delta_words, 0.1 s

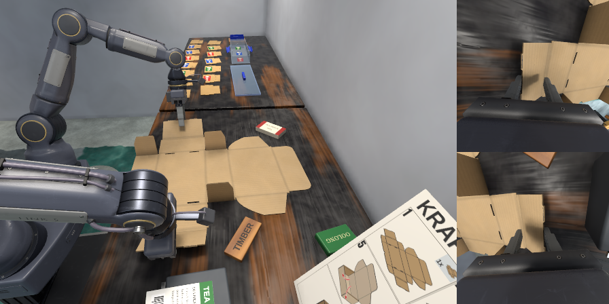R -137 479 312, -3 94 33, 9 33 -94, 45. L -186 481 811, 3 95 -32, 9 -32 -94, 45. Base. Camera 1307, -1 61 79, 100 2 0

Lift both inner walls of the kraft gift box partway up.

R left 1 up 19 away 18 tipaway 3 close 1 L right 2 up 19 near 19 tipnear 3 close 1 B500500500
